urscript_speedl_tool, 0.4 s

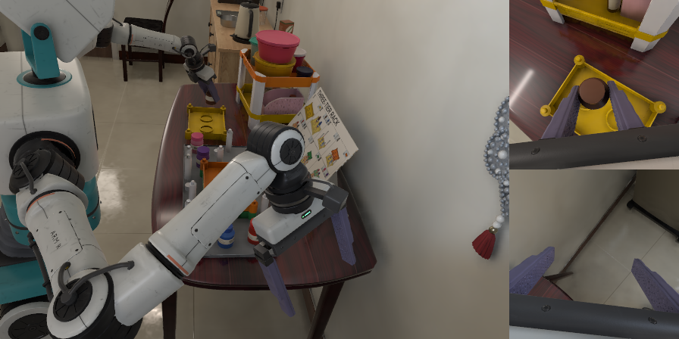R 168 516 429, 41 91 -10, -75 27 -60, 128. L -89 721 1498, 35 87 35, 71 0 -70, 45. Base. Camera 1626, 7 58 81, 99 -12 0

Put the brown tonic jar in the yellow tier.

speedl(in_tool([0.000, 0.000, 0.000, 0.00, 0.00, 0.00]), a=5) # right
rq_move(0) # right
speedl(in_tool([-0.035, -0.065, 0.091, 0.00, 0.00, 0.00]), a=5) # left
rq_move(187) # left
set_base([0.000, 0.000, 0.000])
